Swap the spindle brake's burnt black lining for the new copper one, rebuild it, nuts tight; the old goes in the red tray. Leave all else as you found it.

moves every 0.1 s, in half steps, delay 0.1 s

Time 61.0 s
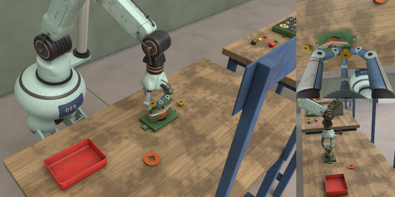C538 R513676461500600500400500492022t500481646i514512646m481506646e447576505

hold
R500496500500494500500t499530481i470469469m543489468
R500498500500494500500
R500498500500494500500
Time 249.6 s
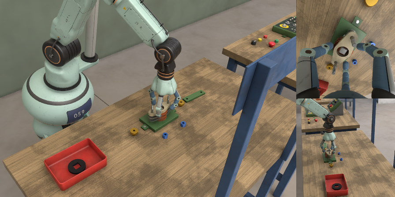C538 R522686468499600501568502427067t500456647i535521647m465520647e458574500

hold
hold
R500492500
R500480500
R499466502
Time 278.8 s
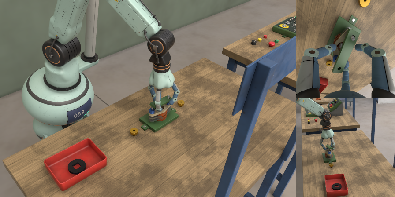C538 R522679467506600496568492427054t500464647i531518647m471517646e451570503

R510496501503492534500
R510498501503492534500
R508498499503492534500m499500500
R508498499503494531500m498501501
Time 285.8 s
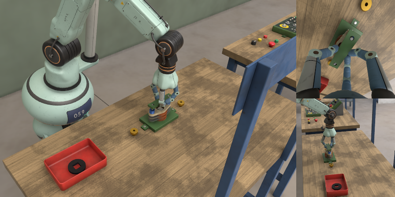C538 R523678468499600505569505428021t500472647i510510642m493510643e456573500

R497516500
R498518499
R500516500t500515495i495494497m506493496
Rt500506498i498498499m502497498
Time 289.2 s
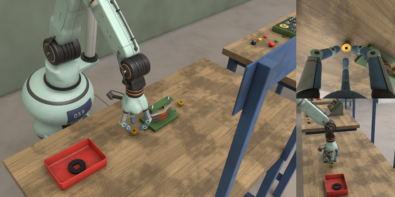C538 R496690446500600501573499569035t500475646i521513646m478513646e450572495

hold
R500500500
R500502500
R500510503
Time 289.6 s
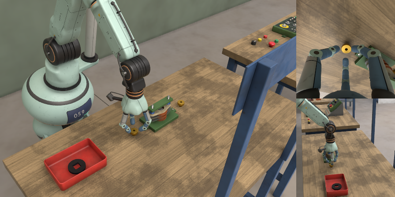C538 R496691446500600500573500569036t500474646i522513647m477513646e450572494

R502518504498500499500
R502522504
R500522503
R500520503
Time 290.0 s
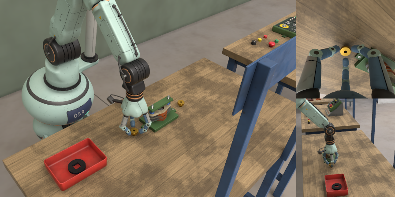C538 R496695447501600500573500569036t500474646i522513647m477513646e451573494

R500514500
R500508500
hold
hold
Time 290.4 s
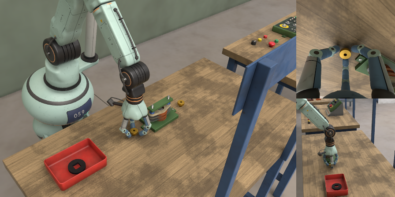C538 R496698447501600500573500569036t500474646i522513647m477513646e452574492

Rt500504500i496498500m503498500
Rt500505500
Ri496498500m503498500
Rt500505500i496498500m504498500
Rt500505500i496497500
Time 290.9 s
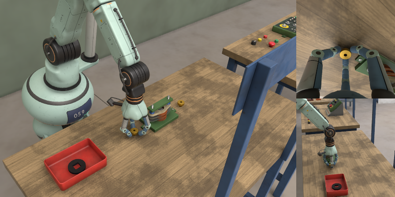C538 R496698447501600500573500569029t500478647i519511647m480511646e452574492

Rt500499500i500499500m504498500
Rt500503498i495497497m504498498
Rt500508496i490494494m509494495
Rt500512494i485492492m512493493
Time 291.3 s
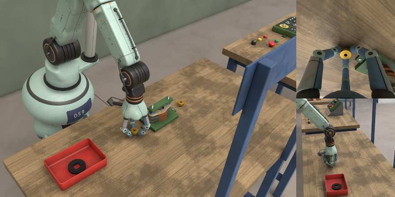C538 R496697447501600500573500569027t500479647i518510647m482511647e452574492

Rt500511495i486493493
Ri487493494
Rt500510496i487492494m512493494
hold
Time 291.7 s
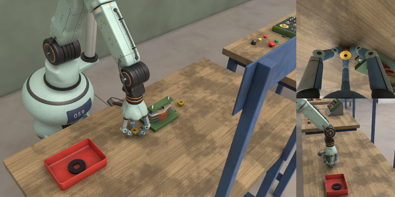C538 R496698447501600500573500569024t500480646i517510646m482510646e452574492

R500498500
R500484500
R500464500499496502500
R500438500499472502500
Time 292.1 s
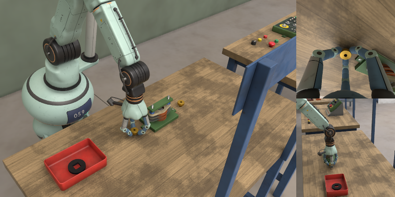C538 R496696447501600500573500569024t500480646i517510646m482510646e452574493

R502416501500446500500
R503404503500426500500
R503404505500414500500
R509424511500410500500
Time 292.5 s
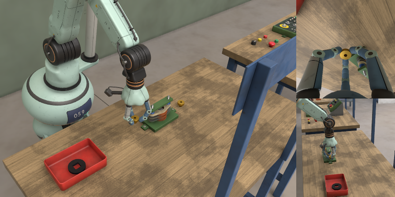C538 R497679447500600499543501590024t500480646i517510646m482510646e445569500

R518448515499408502500
R531474526499410502500
R541492538500410500500
R552504547500420500500
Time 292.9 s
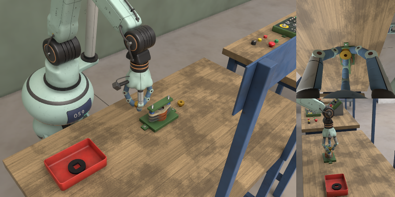C538 R501667451500600499477501597024t500480646i517510646m482510646e442567504

R557508551500432500500
R543514539500458500500
R523520522500482500500
R509516508501494498500
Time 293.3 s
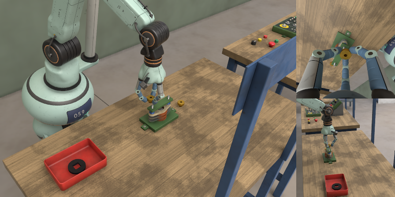C538 R511669461500600499433501575024t500480646i517510646m482510646e446568504

R503506503
hold
hold
hold
R500504497
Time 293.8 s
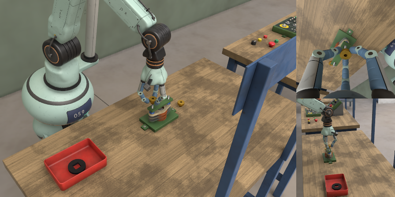C538 R513671462500600500431501573024t500480646i517510646m482510646e447568504

R498508496502500501500i488491493
R500510497
R501510498
R500510500
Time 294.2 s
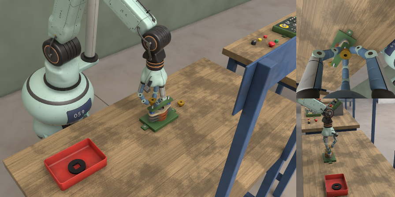C538 R513672461500600500431500573024t500480646i517510646m482510646e448569503

R499510502
R500498500
hold
hold
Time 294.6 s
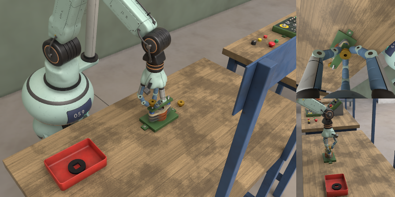C538 R513674461500600500431500573024t500480646i517509646m482510646e448569503

hold
hold
hold
hold
R498502499
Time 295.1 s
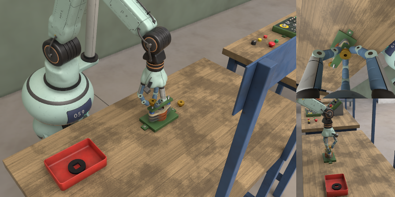C538 R513673461500600500431500573024t500480646i517509646m482510646e448569503

R498504499
R500504500
R500504500
R500506500
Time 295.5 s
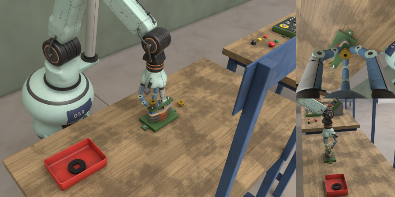C538 R513674461500600500431500573024t500480646i517509646m482510646e448569503

hold
R498504499
R498504499
hold
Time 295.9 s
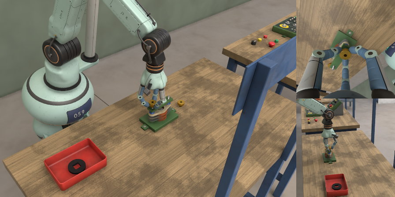C538 R512675461500600500431500573024t500480646i517509646m482510646e449569502

Ri488493494
hold
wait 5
R498500499499516502500
R498500499499536502500
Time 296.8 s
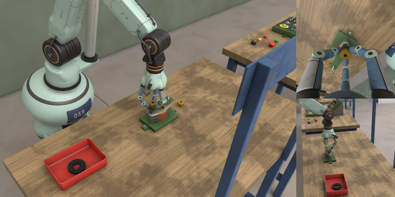C538 R513675461500600500433500574024t500480646i516510646m482510646e449569502

R498500499500566500500
R498500499500594500500
R500500497500606500500
R500500497500608500500
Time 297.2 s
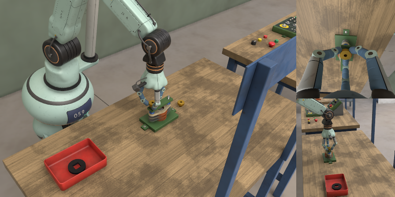C538 R513675462500600500481500598024t500480646i517510646m482510646e449569502

R498500499500610500500
R498500499500610500500i488491494m512491494
R498500499500610500500
R500500497500608500500
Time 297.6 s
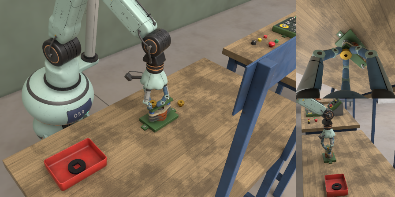C538 R513675462500600499558501581024t500481646i517510646m482511646e449569502

R500500497501608498500
R498500499501608498500i486492493
R498500499500610500500
R498500499502610501500
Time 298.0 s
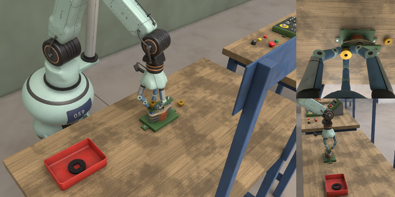C538 R513675462500600500599500514024t500481646i518509647m483511646e449569502

R500500497500610500500i486493493m510490494
R500500497500608500500
R498500499500610500500
R498500499500610500500
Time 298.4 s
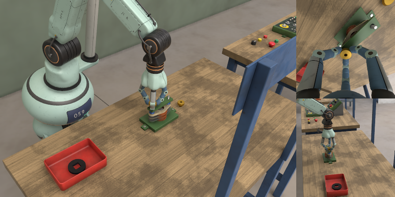C538 R513676462500600500578500438024t500480646i518509646m483510645e449569502

R498500499500610500500
R498500499500608500500
R498500499500610500500i485494493
R498500499500608500500
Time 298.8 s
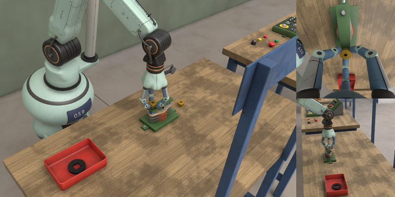C538 R513676462499600500508500400024t500480646i518509646m483510645e449569502

R498500499500608500500
R498500499500610500500
R498500499500608500500
R498500499500608500500
